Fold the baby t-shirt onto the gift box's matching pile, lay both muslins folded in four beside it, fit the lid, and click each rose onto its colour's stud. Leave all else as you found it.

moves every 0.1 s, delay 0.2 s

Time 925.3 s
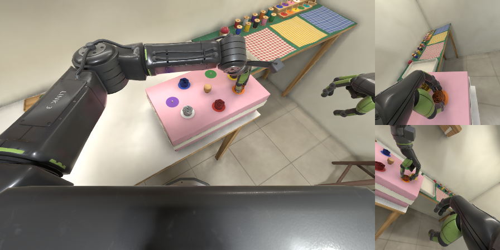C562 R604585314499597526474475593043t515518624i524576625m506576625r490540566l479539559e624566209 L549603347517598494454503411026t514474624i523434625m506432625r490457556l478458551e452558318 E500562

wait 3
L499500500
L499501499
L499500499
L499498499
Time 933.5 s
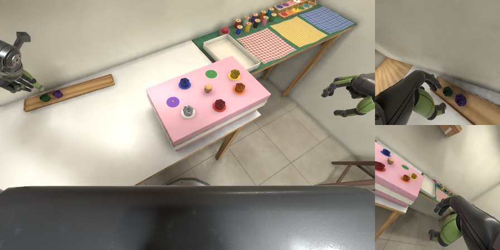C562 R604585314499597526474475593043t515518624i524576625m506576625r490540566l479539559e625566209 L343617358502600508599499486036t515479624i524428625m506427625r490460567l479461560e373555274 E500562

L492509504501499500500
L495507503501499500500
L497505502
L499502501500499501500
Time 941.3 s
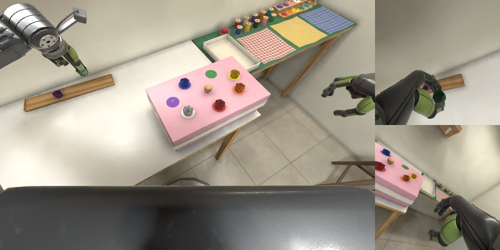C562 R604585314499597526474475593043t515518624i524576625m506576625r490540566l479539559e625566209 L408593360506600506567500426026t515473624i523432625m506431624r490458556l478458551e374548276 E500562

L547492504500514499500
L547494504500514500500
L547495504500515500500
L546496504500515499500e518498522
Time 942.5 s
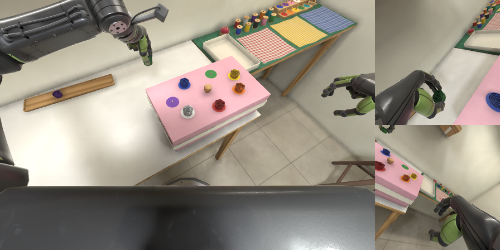C562 R604585314499597526474475593043t515518624i524576625m506576625r490540566l479539559e625566208 L468587364509600501509500400026t514473624i523433625m506431624r490457556l478458550e397546303 E500562

L545500503501512499500
L543501502501512500500
L541501502500512500500
L540502502500512499500
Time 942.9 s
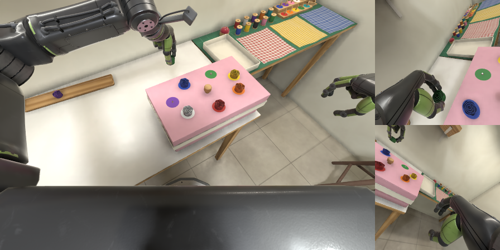C562 R604586314499597526474475593043t515518624i524576625m506576625r490540566l479539559e624566208 L488587365509600499489500401026t514473624i523433625m506431624r490457556l478458550e410546311 E500562

L538502501500512499500e528500510
L534503501501511499500
L530503501501511500500
L526504500500509500500
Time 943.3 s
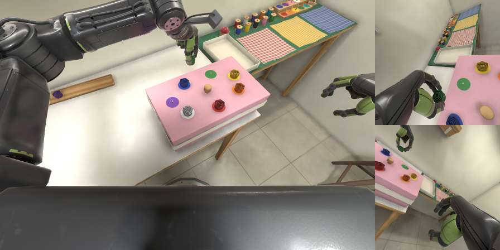C562 R604586314499597526474475593043t515518624i524576625m506576625r490540566l479539559e624566208 L506589366508600497471499404026t514473624i523433625m506431624r490457556l478458550e422547316 E500562

L523505500500506499500t503475492m500513496
L519507500501503499500
L516508500501502500500
L511509500501502500500
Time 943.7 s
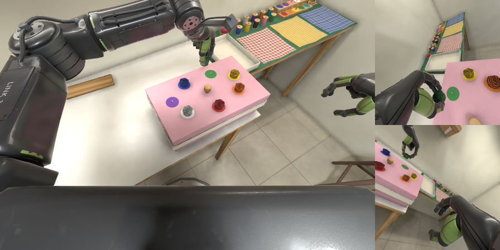C562 R604585314499597526474475593043t515518624i524576625m506576625r490540566l479539559e624566208 L518591367508600496459500409026t514473624i523433625m506431625r490457556l478458550e432549318 E500562

L508509499500503500500
L504508499
L502506499500501499500
hold
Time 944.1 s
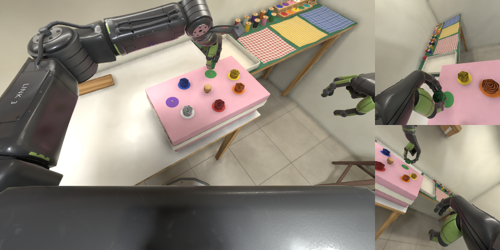C562 R604585314499597526474475593043t515518624i524576625m506576625r490540566l479539559e624566208 L523594367508600496456500410026t514473624i523433625m506431625r490457556l478458550e437551318 E500562

L499500499
hold
hold
hold
hold
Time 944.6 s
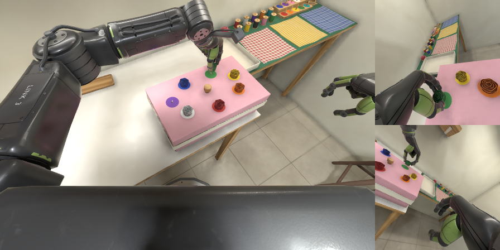C562 R604585314499597526474475593043t515518624i524576625m506576625r490540566l479539559e624566208 L525597367508600496455500411026t514473624i523433625m506431625r490457556l478458550e437552318 E500562

L498498499
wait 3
L499502499t504474491
L498505499
L498507499
L498507499
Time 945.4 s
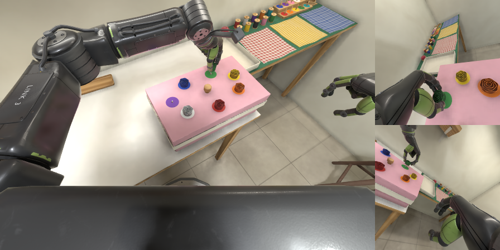C562 R604585314499597526474475593043t515518624i524576625m506576625r490540566l479539559e624566208 L525597367508600496455500411026t514473624i523433625m506431625r490457556l478458550e437553318 E500562

L499506499e501501500
L499504499e500498500
L499501499e501499500
hold
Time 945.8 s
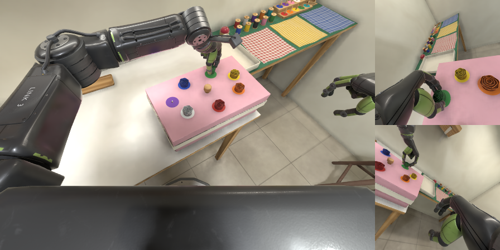C562 R604585314499597526474475593043t515518624i524576625m506576625r490540566l479539559e624566208 L524601367508600496455500411026t515473624i523432625m506431625r490457556l478458550e437554318 E500562

hold
hold
hold
L500499499
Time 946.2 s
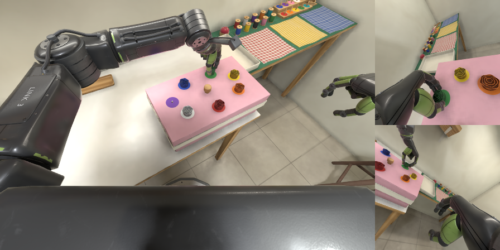C562 R604586314499597526474475593043t515518624i524576625m506576625r490540566l479539559e624566208 L524601367508600496455500411026t515473624i523432625m506431625r490457556l478458550e436554318 E500562

L500500499
L500501499
L499502499
L499502499
L499502499
L499503499
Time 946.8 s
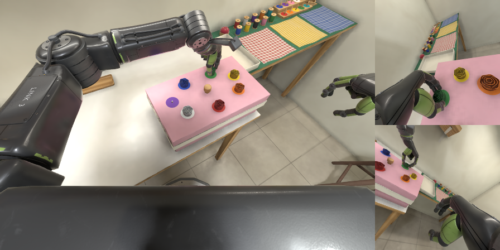C562 R604586314499597526474475593043t515518624i524576625m506576625r490540566l479539559e624566208 L524602367508600496455500411026t515473624i523432625m506431625r490457556l478458550e437555318 E500562

L499503499t502474491m500514495
L499499499
hold
hold
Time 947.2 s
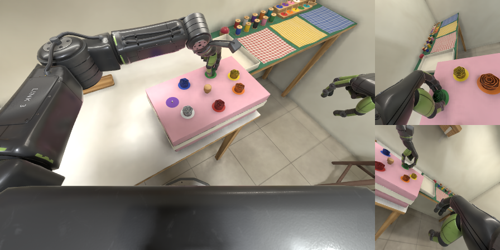C562 R604586314499597526474475593043t515518624i524576625m506576625r490540566l479539559e624566209 L525603367508600496455500411026t515473624i523433625m506431625r490457556l478458550e437555318 E500562

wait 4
L499500499
L499502499
L499503499
L498504500
hold
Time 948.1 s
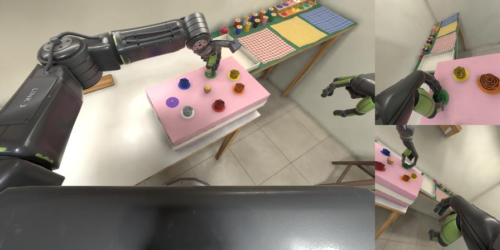C562 R604586314499597526474475593043t515518624i524576625m506576625r490540566l479539559e624566209 L525603367508600496455500411026t515473624i523433625m506431625r490457556l478458550e437555318 E500562

hold
L499504500500500501500
hold
hold
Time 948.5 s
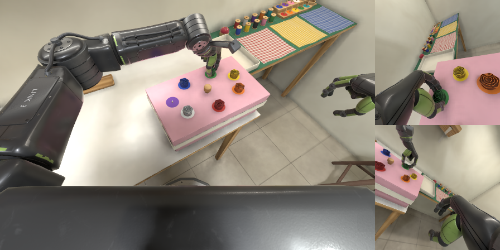C562 R604586314499597526474475593043t515518624i524576625m506576625r490540566l479539559e624566209 L525604367509600496455501411026t515473624i523433625m506432625r490457556l478458550e437556318 E500562

L499500500
hold
L499499499
L498498499
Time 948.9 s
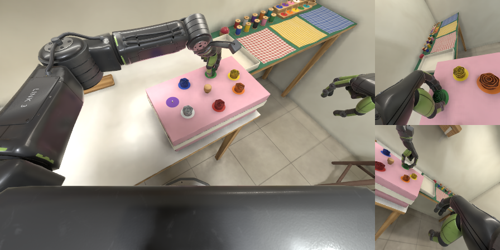C562 R604586314499597526474475593043t515518624i524576625m506576625r490540566l479539559e624566209 L525603367508600497455500411026t515473624i523433625m506432625r490457556l478458550e437556318 E500562

hold
L499498499
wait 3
L499497499
hold
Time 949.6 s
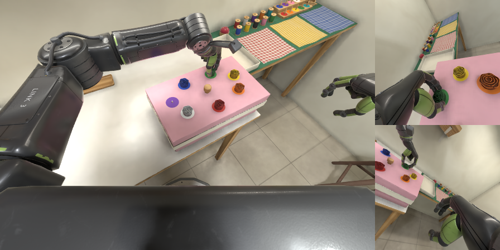C562 R604586314499597526474475593043t515518624i524576625m506576625r490540566l479539559e624566208 L524603367508600496455500411026t515474624i523433625m506432625r490457556l478458550e437555318 E500562

L499497499
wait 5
L499499499t501480494i499509498m500510497
Lt500493498i500503499m500503499
Lt500501500i500499500m500499500
Lt500503500i500497500m500497500
Lt500504500i500496500m500496500
hold
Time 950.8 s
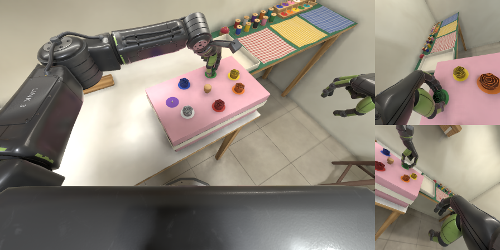C562 R604586314499597526474475593043t515518624i524576625m506576625r490540566l479539559e624566208 L524603367508600496455500411029t515475624i524432625m506430625r490457556l478458550e437555318 E500562

Lt500503500i500499500m500499500r500501501l500501501
Lr500502504l501503503
Li500499500l500501504
Lr500501507l500500505
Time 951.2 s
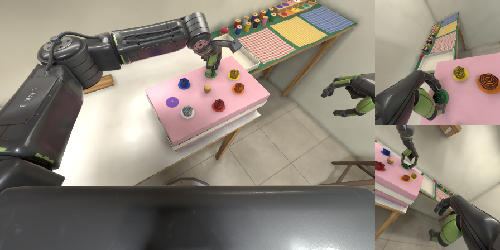C562 R604586314499597526474475593043t515518624i524576625m506576625r490540566l479539559e624566208 L525603367508600496455500411036t515479624i524428625m506427625r490458556l478458551e437555318 E500562

Ll501501505
Lr500500504
Lr500500502l501501503
L499498499
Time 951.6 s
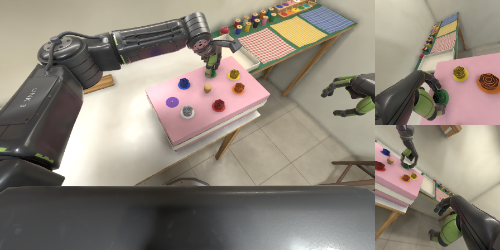C562 R604586314499597526474475593043t515518624i524576625m506576625r490540566l479539559e624566208 L524603367508600496455500411038t515480624i524427625m506427625r490460564l478460557e437555318 E500562

L500496499r500500501
L500492499
L501488499
L500485499
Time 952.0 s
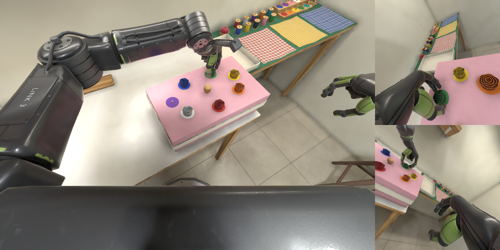C562 R604586314499597526474475593043t515518624i524576625m506576625r490540566l479539559e624566208 L525602367508600496455500411038t515480624i524427625m506427625r490460566l479461560e437555318 E500562

L497484499500499500500
L492483499500497500500
L485484499500494500500
L478486499500492500500
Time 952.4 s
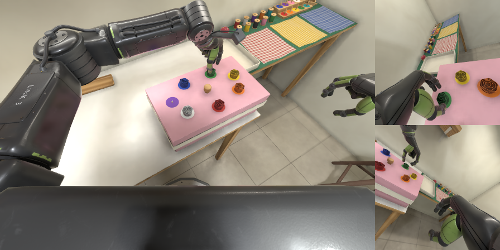C562 R604586314499597526474475593043t515518624i524576625m506576625r490540566l479539559e624566208 L524596367507600496456500410038t515480624i524427625m506427625r490460566l479461560e437552318 E500562

L471489499500492500500
L467491499500492500500e476494496
L464493498500490500500e475493495
L462494498500487500500i500499500e475493494
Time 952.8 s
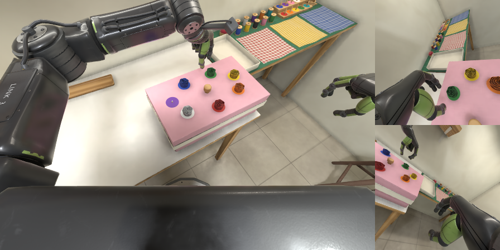C562 R604586314499597526474475593043t515518624i524576625m506576625r490540566l479539559e624566208 L514591367508600497466500406038t515480624i524427625m506427625r490460566l479461560e431550318 E500562

L459496499499486500500t501495500i500501501m500502500r500500499l500500499
L456496499499485500500t501500500i500499500m500499500r500501500l500499500
L453496499499485501500t501495500i499502500m500502500r500500499l500500499
L451498498500485501500t500501500i500501500m500500501r500500501l500500501
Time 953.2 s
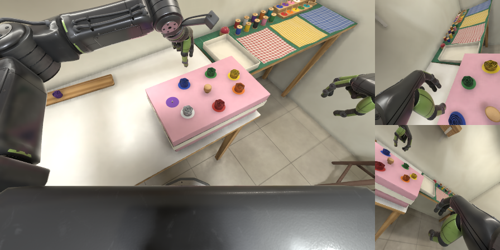C562 R604586314499597526474475593043t515518624i524576625m506576625r490540566l479539559e624566208 L498589367509600499484500401035t515478624i524427625m506428625r490460566l479461559e419547315 E500562

L452499498500486501500
L451499497500486500500m500499500e472497485
L451500497499485500500e473496484
L452501497499485501500
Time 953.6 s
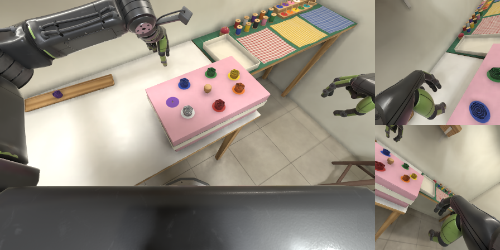C562 R604586314499597526474475593043t515518624i524576625m506576625r490540566l479539559e624566208 L478589367508600500507500400035t515478624i524428625m506428626r490460566l478461560e407548309 E500562

L452503496499485501500
L451503496500484500500
L450504496500484500500
L451505495500484501500e479499481
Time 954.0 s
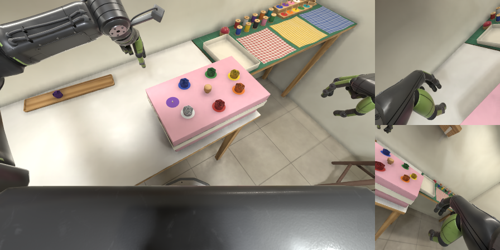C562 R604586314499597526474475593043t515518624i524576625m506576625r490540566l479539559e624566208 L457590366508600501529499404036t515478624i524428625m506427625r490460567l478461560e395547302 E500562

L453505495499485501500
L453506496499485501500
L454507496500485500500
L452508496500485500500
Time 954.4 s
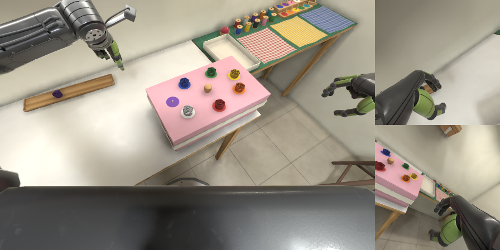C562 R604585314499597526474475593043t515518624i524576625m506576625r490540566l479539559e625566209 L437592365507600503550499414036t515478624i524428625m506427625r490460567l478461560e386548294 E500562

L452508496500484501500
L452509496500484501500e488500483
L453510497500484501500
L453510498500484501500
